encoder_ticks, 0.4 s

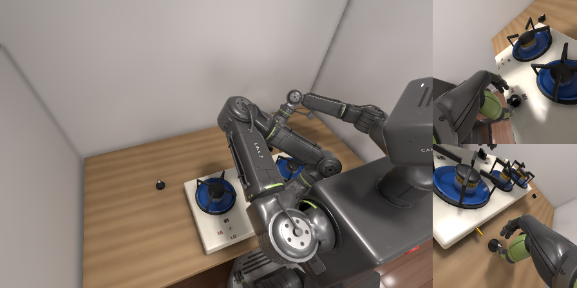R joints 71 32 -77 75 109 -76 -73, 491 -99 59, 0 0 -100, -33 94 0, 27, tips 15 26 124, 23 68 125, 6 68 125, -10 40 66, -21 39 59. L joints 102 -2 -106 133 115 -96 -136, 186 80 114, 0 0 -100, 8 -100 0, 40, tips 15 -19 124, 24 -74 125, 6 -74 125, -10 -40 66, -21 -39 59. Torso joints 451. Base. Camera -42 421 799, 61 -27 -74, -37 -93 3
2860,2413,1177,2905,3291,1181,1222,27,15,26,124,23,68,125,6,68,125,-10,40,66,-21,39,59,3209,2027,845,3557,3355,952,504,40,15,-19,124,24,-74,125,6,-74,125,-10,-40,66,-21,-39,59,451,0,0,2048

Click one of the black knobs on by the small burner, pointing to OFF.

2857,2413,1176,2904,3290,1183,1219,27,15,26,124,23,68,125,6,68,125,-10,40,65,-21,39,59,3160,2027,881,3574,3323,882,503,28,15,-25,124,24,-68,125,6,-68,125,-10,-41,65,-21,-39,59,454,0,0,2048
